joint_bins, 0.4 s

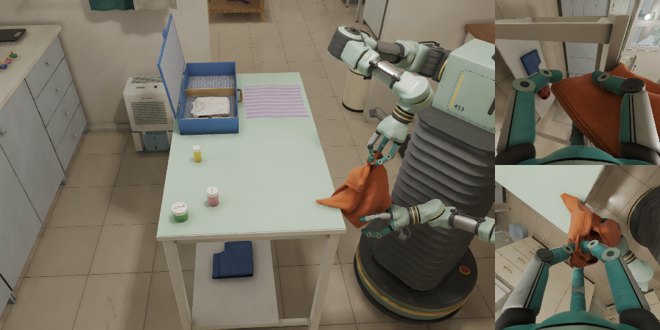R joints 110 27 -102 124 -130 106 101, 459 -111 1040, 36 -12 -93, -72 59 -36, 3, tips 0 -7 147, 11 5 148, -6 6 148. L joints 44 23 -102 98 -34 -49 -36, 469 -84 772, 69 -68 -26, 51 20 83, 51, tips 0 33 147, 30 -17 147, -29 -17 147. Torso joints 375. Base. Camera 1381 354 1855, -49 -57 -66, -76 65 -1

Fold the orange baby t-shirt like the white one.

128 128 128 128 128 128 128 80 128 128 128 128 128 128 128 128 128 128 128 128 128 128 128 128 63 128 123 128 123 130 128 133 131 128 128 128 128 128
